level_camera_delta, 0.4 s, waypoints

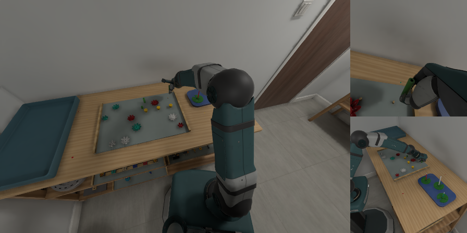R -34 544 638, -35 94 5, 14 0 99, 1, tips 15 35 124, 16 58 125, 7 45 62. Camera 615, 0 80 61, 100 0 0

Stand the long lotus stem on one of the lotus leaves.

R649440530500527500499t501513496i502487495m500499501
